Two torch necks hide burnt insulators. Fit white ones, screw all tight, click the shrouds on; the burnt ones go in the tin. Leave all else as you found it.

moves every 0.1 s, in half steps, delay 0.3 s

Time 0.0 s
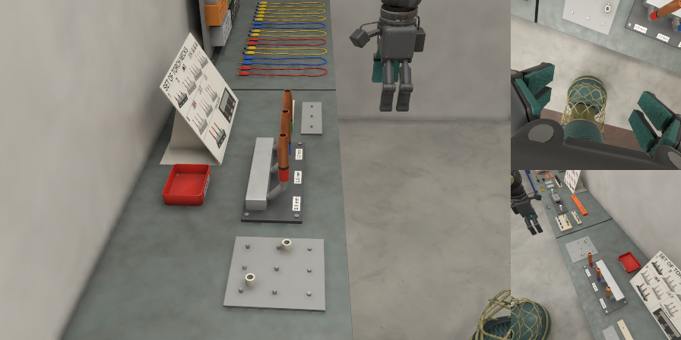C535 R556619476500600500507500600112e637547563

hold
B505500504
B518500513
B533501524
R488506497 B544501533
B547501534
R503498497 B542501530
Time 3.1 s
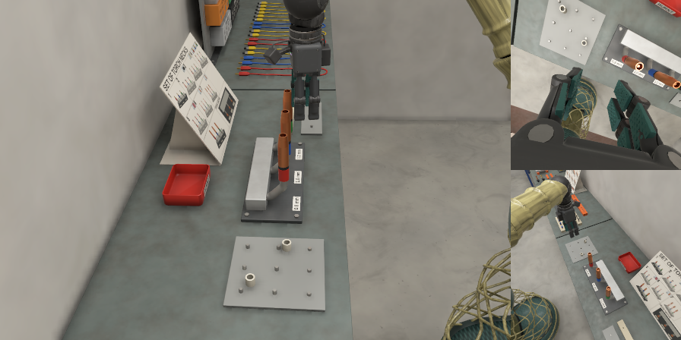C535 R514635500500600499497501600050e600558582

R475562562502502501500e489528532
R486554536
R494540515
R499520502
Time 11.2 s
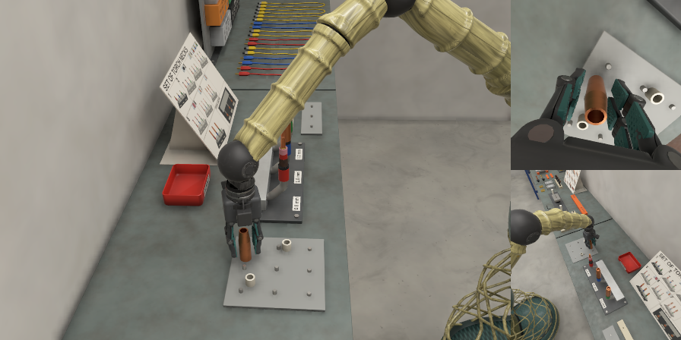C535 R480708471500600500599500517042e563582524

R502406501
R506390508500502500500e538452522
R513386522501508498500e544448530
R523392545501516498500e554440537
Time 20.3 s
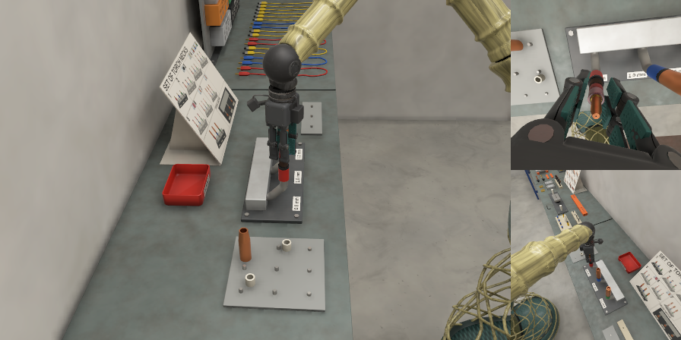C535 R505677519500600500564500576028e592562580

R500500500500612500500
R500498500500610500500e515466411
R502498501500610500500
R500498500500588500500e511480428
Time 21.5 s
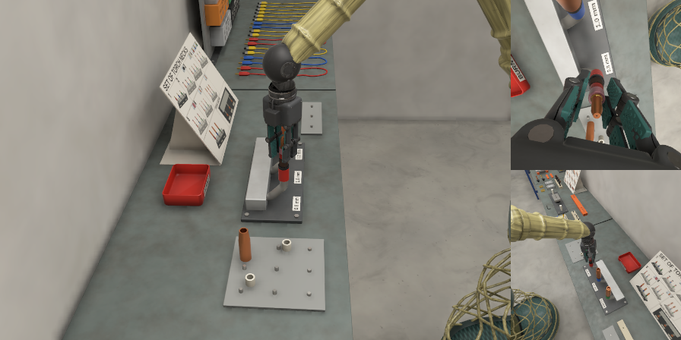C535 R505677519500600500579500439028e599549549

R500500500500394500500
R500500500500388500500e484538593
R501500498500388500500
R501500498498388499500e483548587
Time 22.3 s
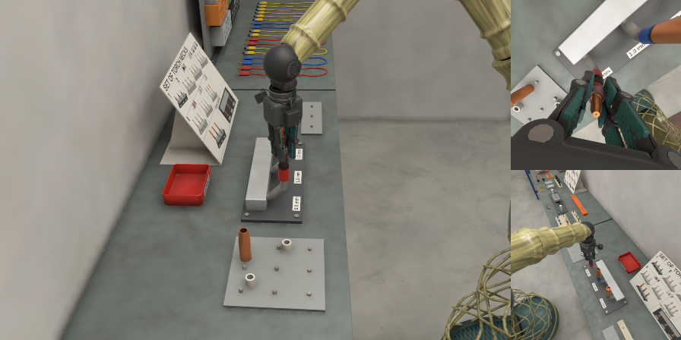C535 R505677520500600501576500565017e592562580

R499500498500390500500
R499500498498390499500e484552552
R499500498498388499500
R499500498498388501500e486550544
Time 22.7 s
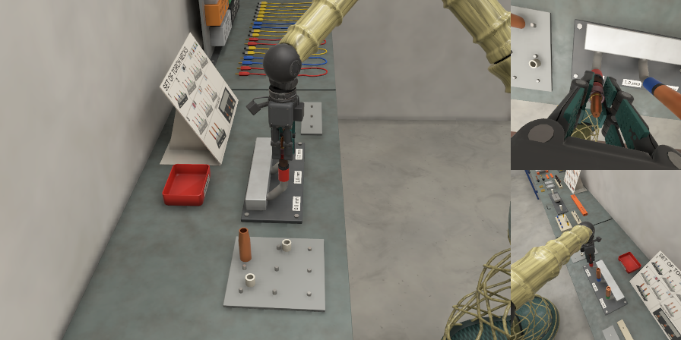C535 R506677520500600501503499600017e588573593

R499500498498388501500
R501500498500388500500e486548536
R501500498500388500500
R501500498500392500500e488544528
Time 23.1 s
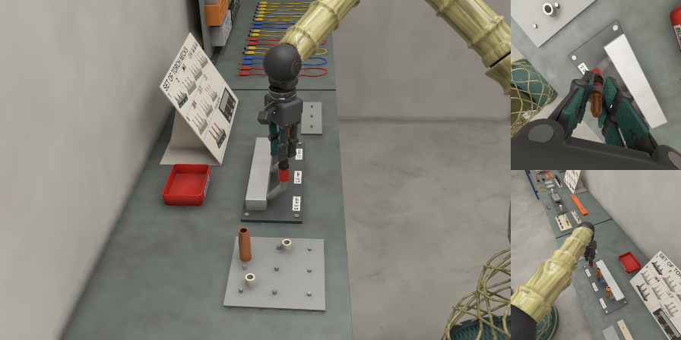C535 R505677520500600500428500570017e585583602

R501500498500394500500
R501500498498394499500e490538522
R501500498498394499500
R501500498500394500500e491536518
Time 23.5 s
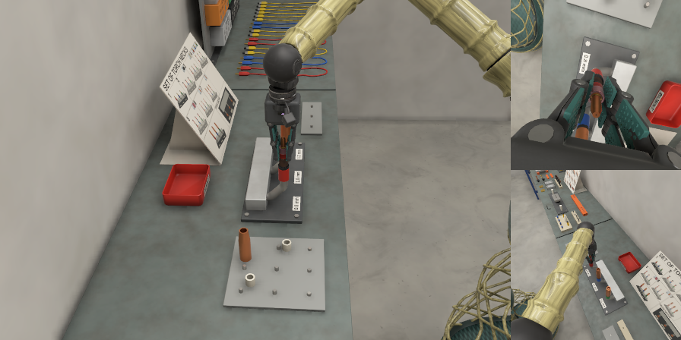C535 R505677520500600501400500495017e583592608

R502500499500394500500
R502498499500392500500e492534516
R502498499500392500500
R502498499500394500500e493530513
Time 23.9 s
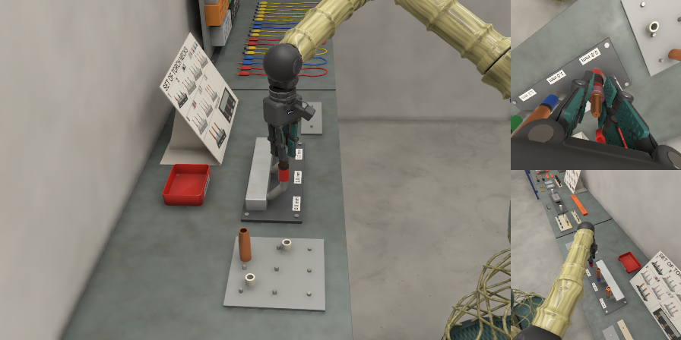C535 R505677520500600500434500425017e581599611

R502498499500402500500
R502498499500438500500
R502498499500478500500
R502498499500496500500
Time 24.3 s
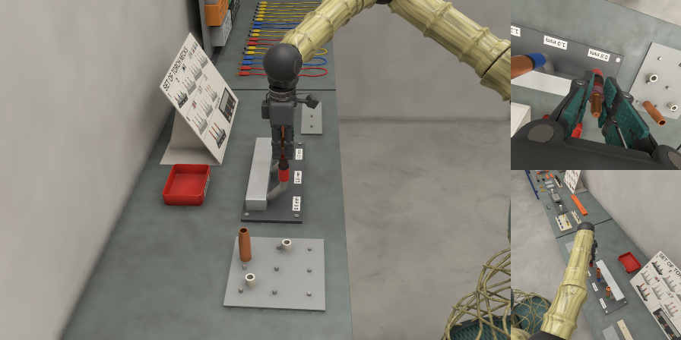C535 R505677520500600500497500400017e579604613

hold
R502500499500504500512
R502500499500524500500
R502500499500548500500e502492499
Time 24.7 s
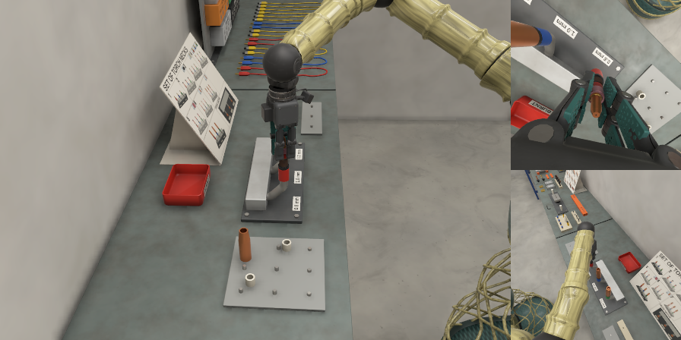C535 R505677520500600500526500403017e579606614

R501498498500574500500
R500500500500596500500e506478491
R501498498500606500500
R501498498498606499500e507472487
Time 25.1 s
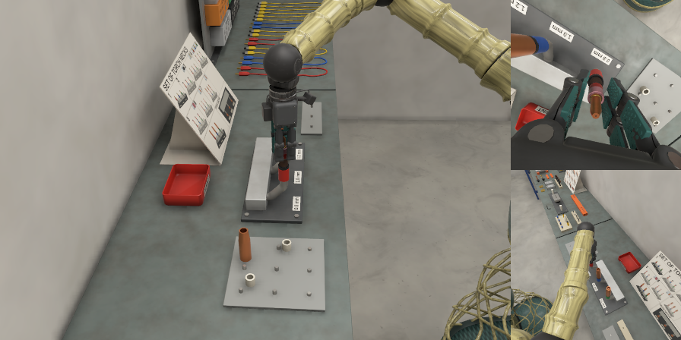C535 R506677520500600500501500400029e579604613

R501498498500606500500
R500500500500606500500e508470486
R501500498500606500500
R500500500498606499500e508468484
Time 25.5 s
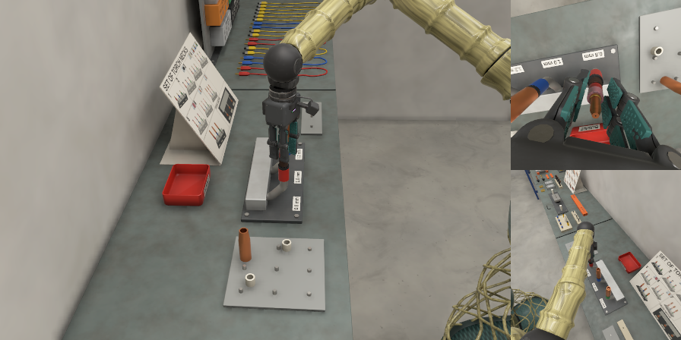C535 R505677520500600500431500428029e581597610

R500498500500606500500
R501498498500606500500e510464478
R501498498500608500500
R500500500498610499500e512462472
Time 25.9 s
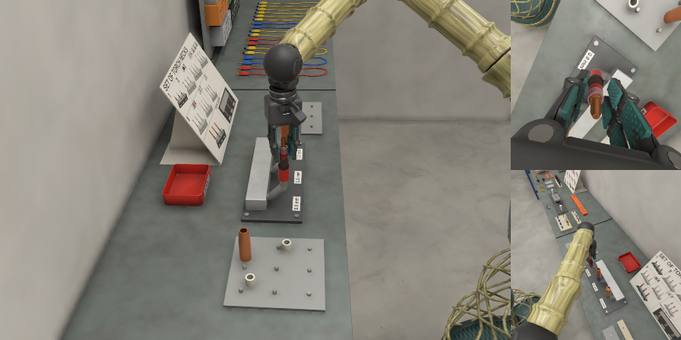C535 R505677520500600500400500499029e583590606

R500498500500610500500
R501498498501612498500e511456466
R501498498500612500500
R500500500500610500500e515454458
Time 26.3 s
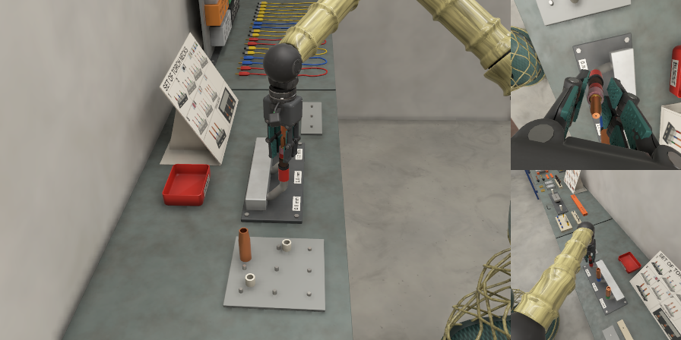C535 R505677520500600500430500572029e586581600

R500498500500612500500
R501498498498612499500e516452448
R501498498500610500500e516454446
R500500500500612500500
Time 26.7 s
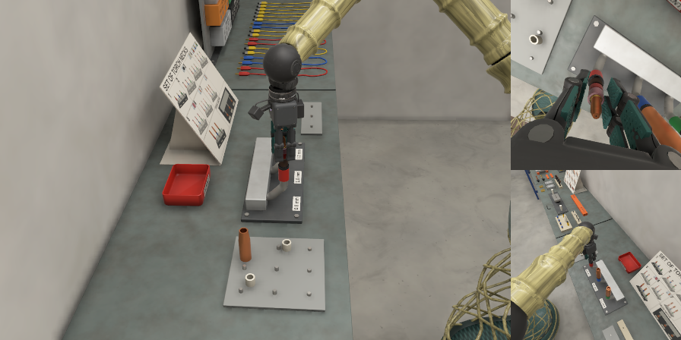C535 R505677520500600500506500600029e589571591

R500500500500612500500e516452430
R501496498500612500500
R501498498500612500500e517456422
R501498498500612500500
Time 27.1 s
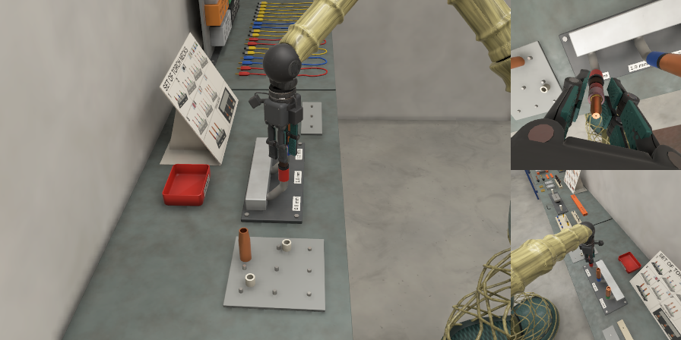C535 R505677520500600500579500562029e593561578

R500500500500612500500e515464413
R502498501500610500500
R502500501500586500500
R500498500500542500500
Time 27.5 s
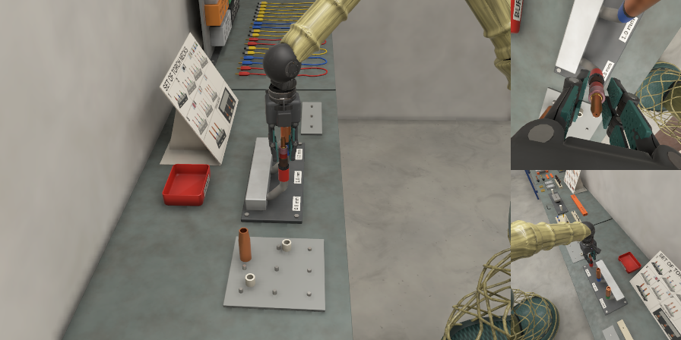C535 R505676520500600500599500483029e597552560

hold
hold
hold
R501500496500478500470e495508526
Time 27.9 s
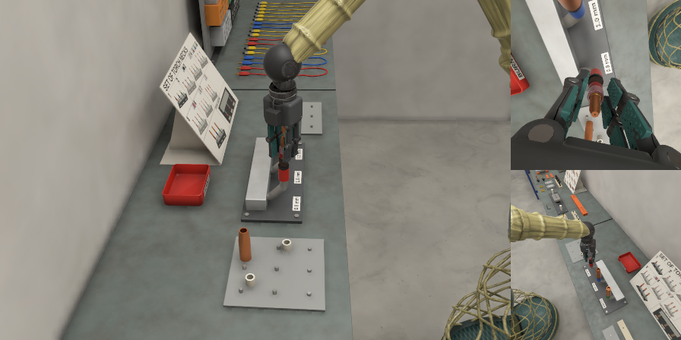C535 R505676519500600500578500438029e599549550

R501500498500452500500
R499500502500422500500e488522567
R501500498500400500500
R501500498500390500500e484538593
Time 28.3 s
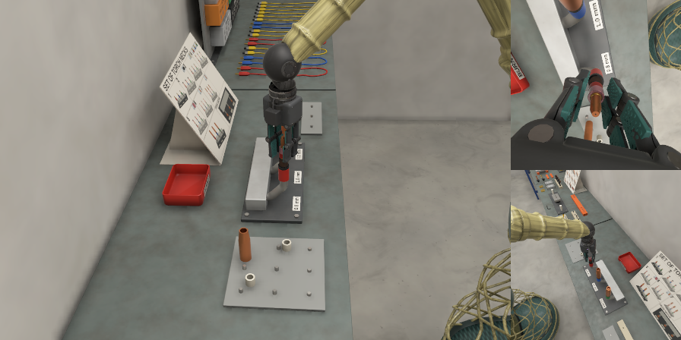C535 R505676519500600500585500447018e598550554

R501500498500388500500
R501500498498386499500e481548588
R499500498498386499500e481552586
R501500498498388499500
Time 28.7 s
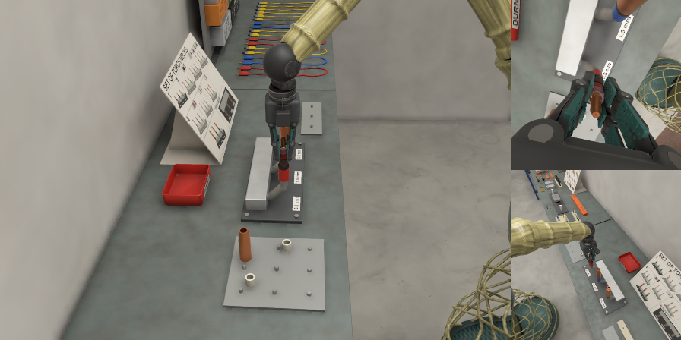C535 R505676520500600501600500507016e596555567

R501500498498388499500e482554570
R501500498500388500500e481556565
R501500498498388499500
R501500498498388499500e482554551
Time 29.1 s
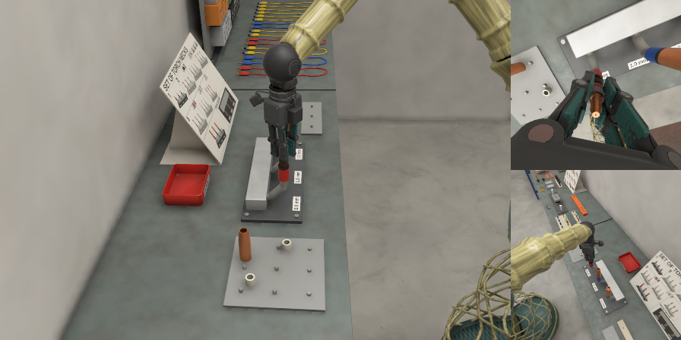C535 R505676520500600500553500585016e591567587

R501500498500388500500
R501500498500388500500e484552543
R501500498500388500500
R501500498500388500500e487546534
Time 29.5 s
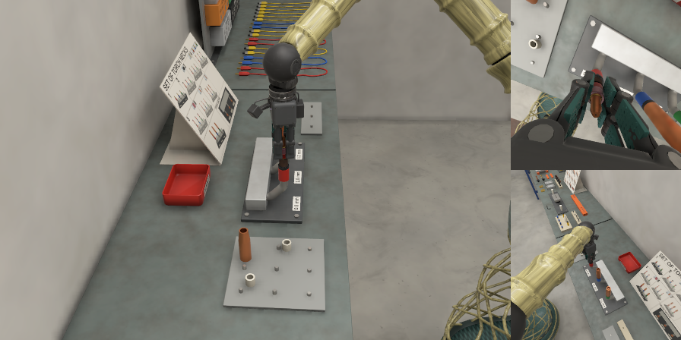C535 R505676520500600500473500596016e587578598

R501500498500388500500
R501500498500390500500e488542528
R501500498499392502500
R501500498500394500500e490538522
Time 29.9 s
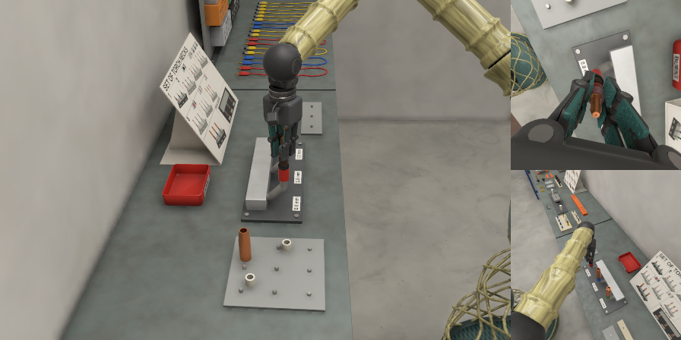C535 R505676520500600500410500544016e584588605

R501500498500394500500
R501500498499394502500e493534519
R501500498499392502500
R502500499500392500500e492534516
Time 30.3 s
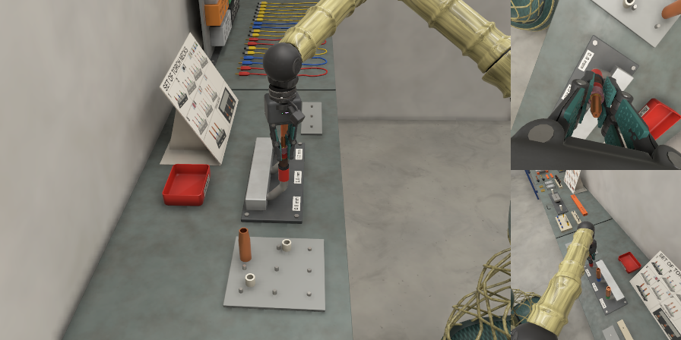C535 R505676520500600500406500466016e582596609

R502500499500394500500
R502500499499394502500e494530515
R502500499499392502500
R502500499500416500500e496524509
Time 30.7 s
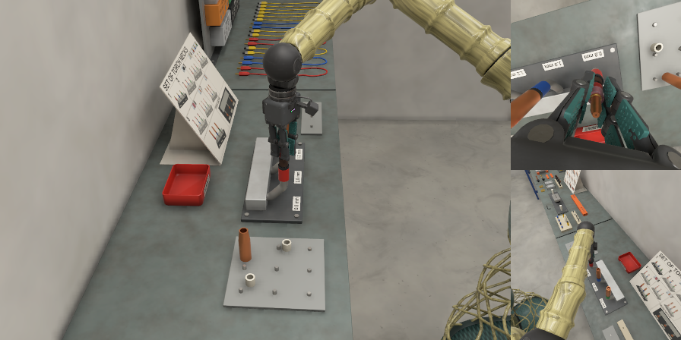C535 R505676520500600500459500409016e580602612

R502500499500460500500
hold
hold
R502500499500522500512
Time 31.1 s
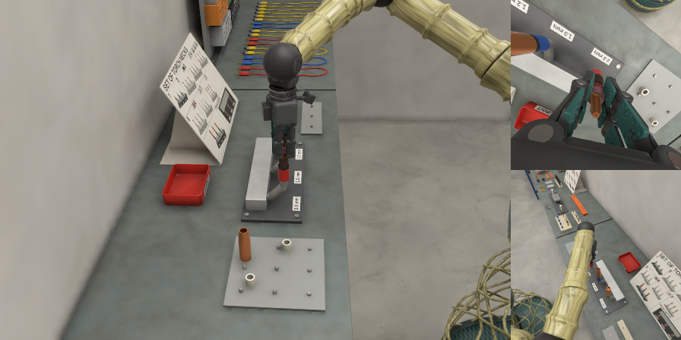C535 R505676520500600500524500403016e579607614

R502500499500548500500
R501500498500576500500e504482493
R501498498500596500500
R501500498500606500500e507474489
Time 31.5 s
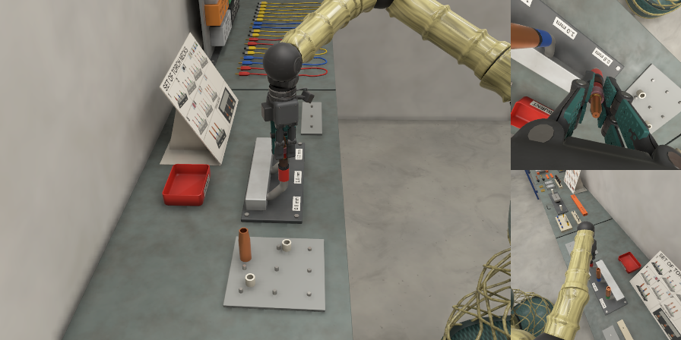C535 R506677520500600500515500401024e579605614

R501498498500606500500
R500500500498608499500e507472487
R498498499498608499500
R500500500500606500500e508468484
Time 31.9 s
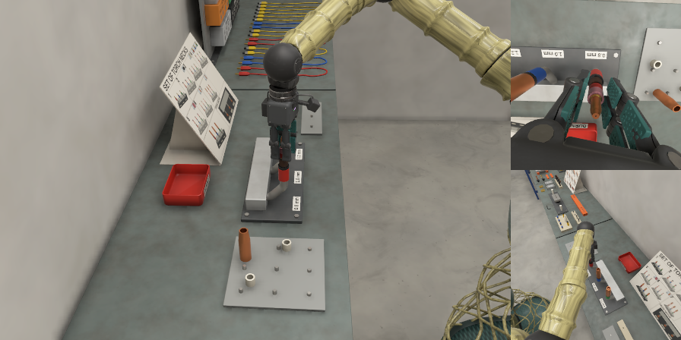C535 R506677520500600500447500415028e581600611

R501498498500606500500
R501498498500606500500e509468482
R500498500500606500500
R501500498500606500500e509462475
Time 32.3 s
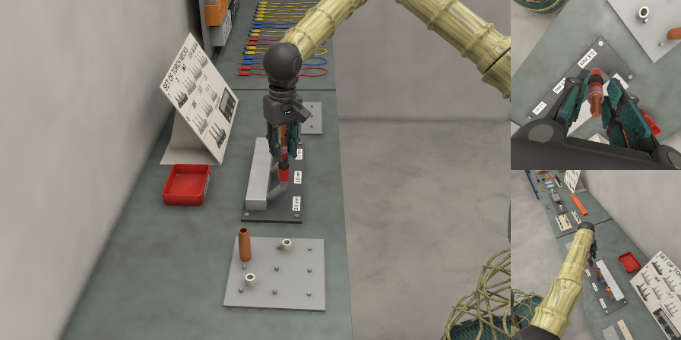C535 R505677520500600500402500479028e583593608

R501498498500610500500
R501498498498612499500e512458470
R500498500498612499500
R500500500501612498500e512456462
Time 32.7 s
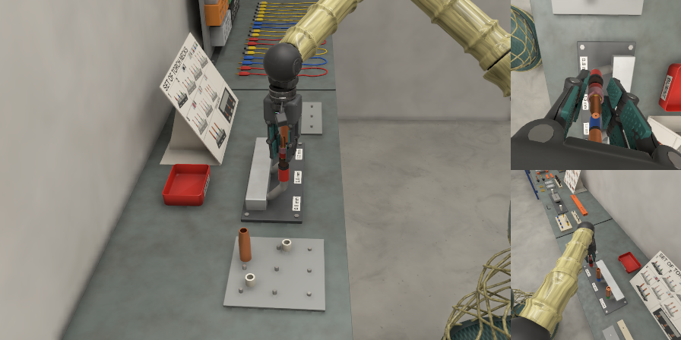C535 R505677520500600500417500556028e585584603

R501498498501612498500
R501498498500612500500e514454454
R500498500500610500500
R500500500500610500500e517452444
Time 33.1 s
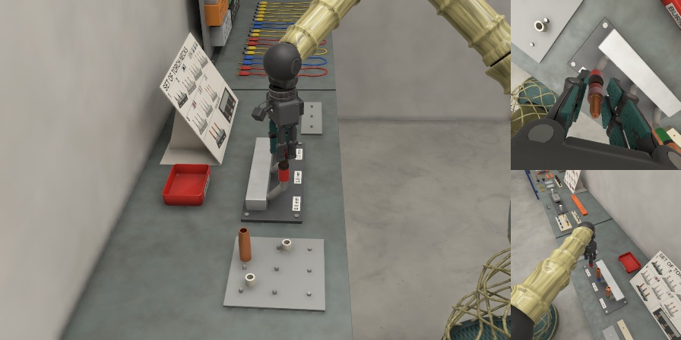C535 R505677520500600500486500599028e588574595

R501498498500612500500
R501498498500612500500e517452434
R500498500500612500500
R500500500500612500500e516456425
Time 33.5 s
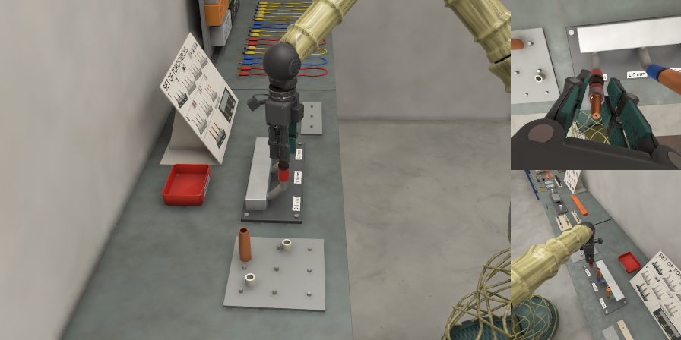C535 R505676520500600500564500577028e592564582

R500498500500612500500
R502498499500610500500e517462413
R501498498500610500500
R500500500500586500500e511478428
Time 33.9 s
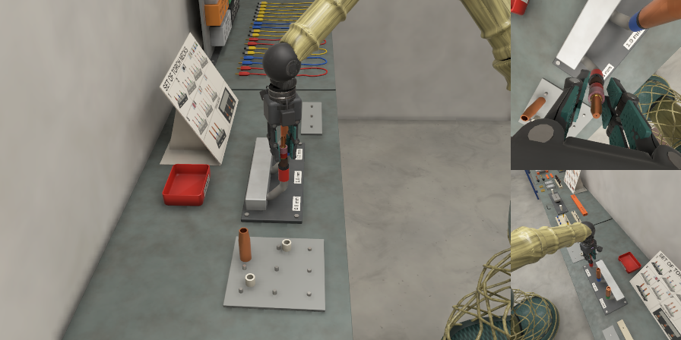C535 R505676520500600500599500514028e595557571

R500498500500542500500
hold
hold
hold
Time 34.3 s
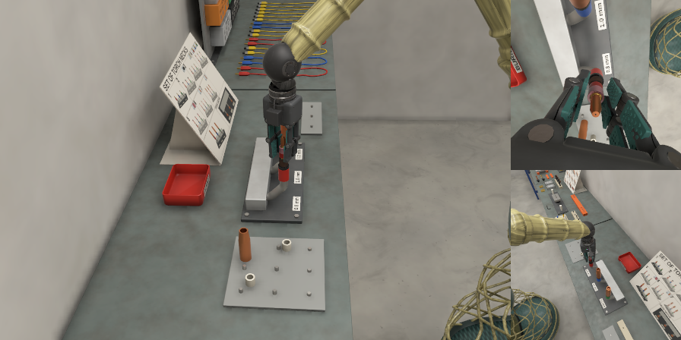C535 R505676519500600500579500439028e599549552

R501500498502478501471
R500500500500452500500
R500500500500422500500e488524569
R501500498500400500500
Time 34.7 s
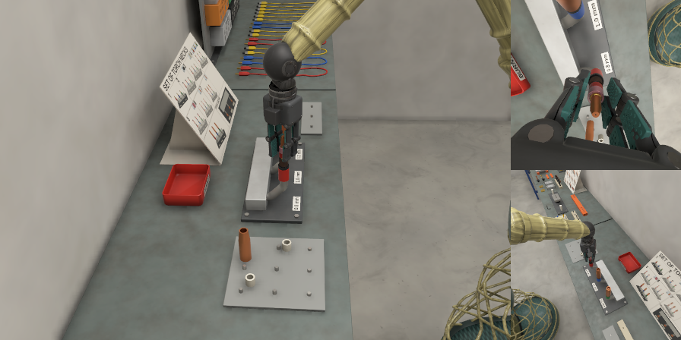C535 R505676519500600500580500439028e599549553

R500500500500390500500e482540592
R501500498500386500500
R501500498498386499500e481548586
R499500498498388499500e481554582
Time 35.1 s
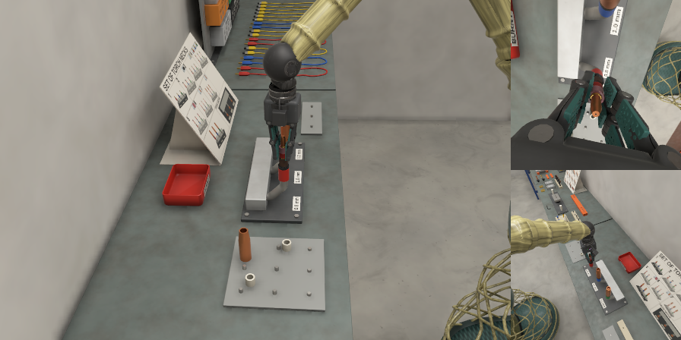C535 R505676520500600500600500496017e595555569

R499500498498388499500
R499500498498388499500e482554568
R499500498500388500500e481556565
R499500498499388502500
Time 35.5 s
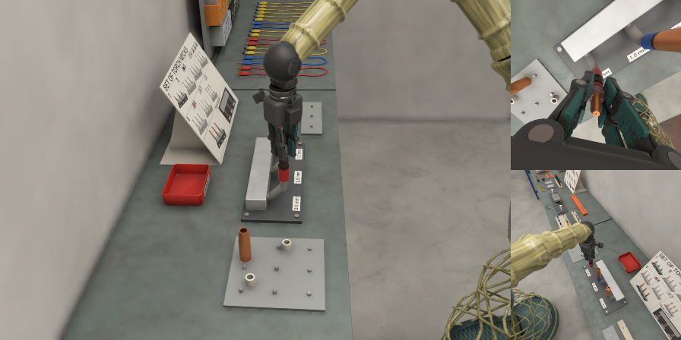C535 R506676520500600500569500572017e591565585

R499500498498386499500e484552552
R499500498498386499500
R499500498498388499500e487550542
R499500498499388502500
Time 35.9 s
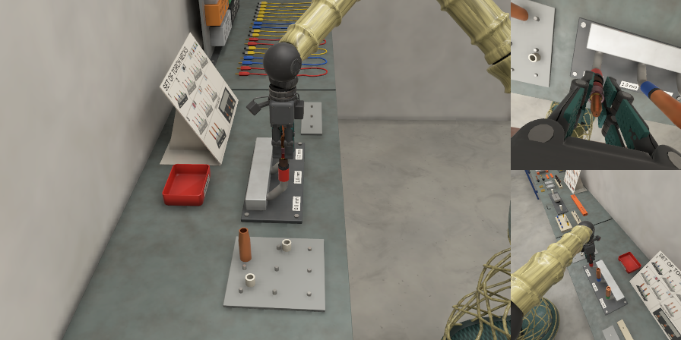C535 R506676520500600501493499600017e587576597

R499500498498390501500e486548536
R499500496500392500500
R501500496500392500500e488544528
R501500496498394499500
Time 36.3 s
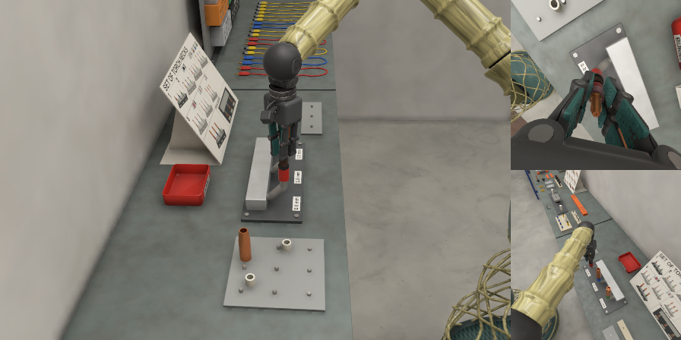C535 R506676520500600501428500570017e585584602

R501500496498394499500e490540522
R501500496500392500500
R501500496500392500500e491536518
R503500497500394500500
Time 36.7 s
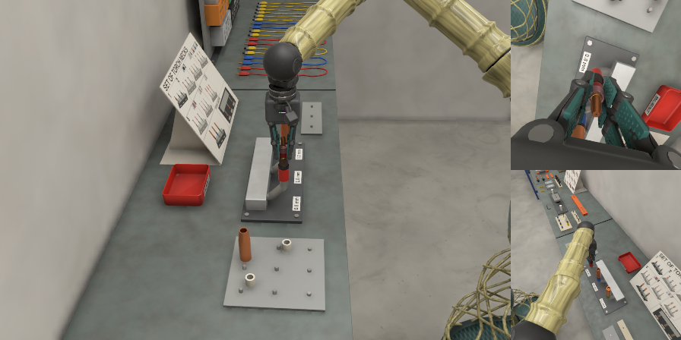C535 R505676520500600500401500487017e582594609

R503500497500394500500e492534516
R503500497500392500500
R503500497500392500500e493530513
R503500497500392500500
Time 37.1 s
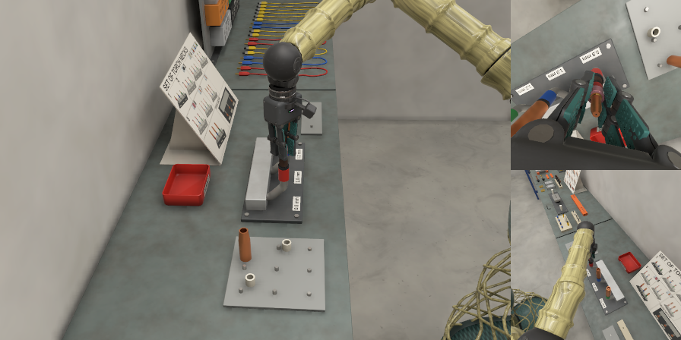C535 R505676520500600500440500420017e580601612

R502500499500412500500
R502500499500456500500e497514505
R502500499500488500500
hold
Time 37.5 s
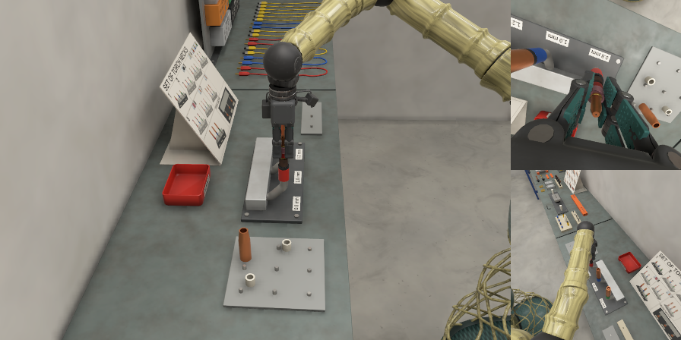C535 R505676520500600500514500401017e579606614

hold
R502500499500522500511
R502500499501548498500
R502500499501574498500e504484493
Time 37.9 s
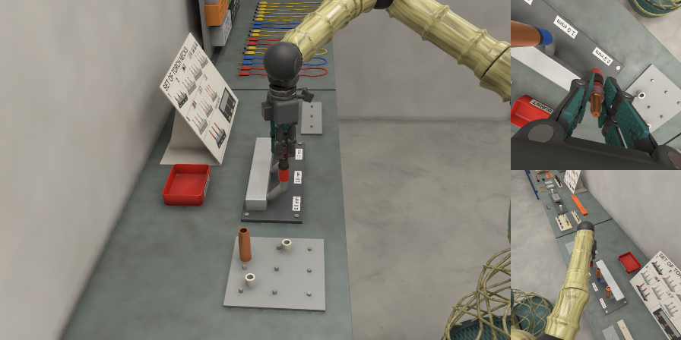C535 R505676520500600500525500403017e579607614

R501498498500594500500
R501500498500602500500e506476491
R501498498500604500500
R501500498500606500500e507472489
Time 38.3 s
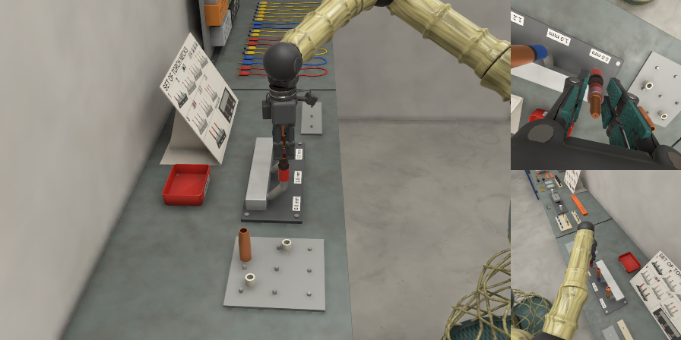C535 R506676520500600500484500401028e580603613

R500500500500608500500
R500498500498608499500e510468486
R499498498500608500500
R501498498500610500500e509466480
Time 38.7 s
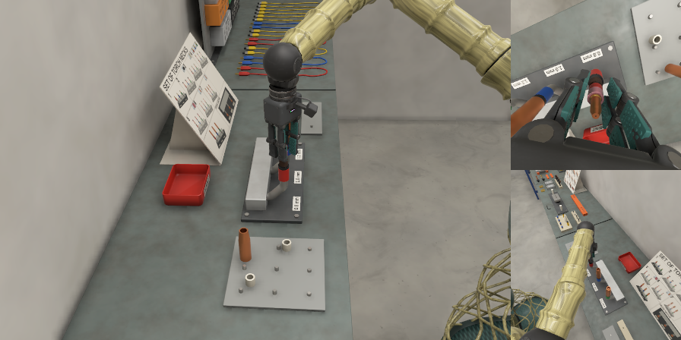C535 R506676519500600500425500434028e581599611

R501498498500608500500
R500500500500608500500e510464478
R498498499500608500500
R501500498500610500500e512460472
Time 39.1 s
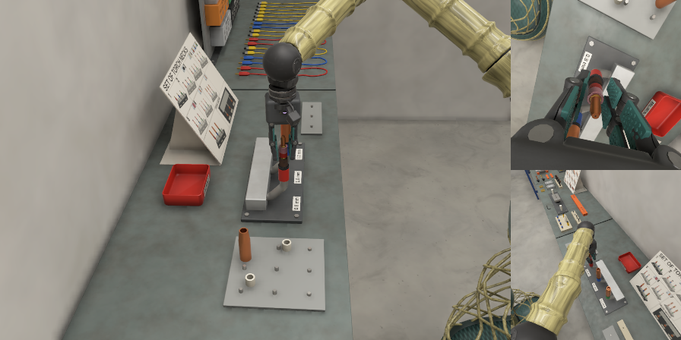C535 R505676519500600500402500519028e584589606

R501498498500608500500
R500498500500608500500e513458466
R500498500500608500500
R501500498498610499500e515454458
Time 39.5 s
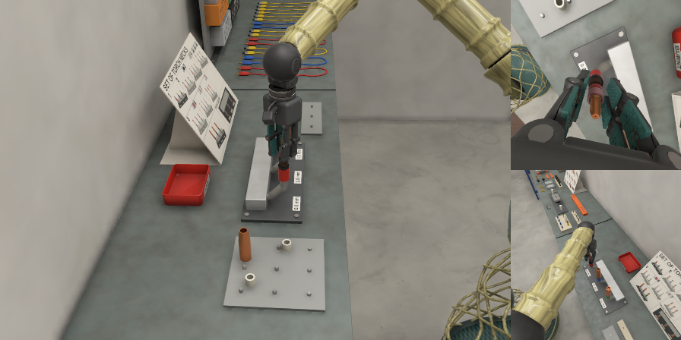C535 R505676519500600500446500584028e586581600

R501498498498608499500
R502498501500608500500e515454450
R500498500500606500500
R500498500500572500500
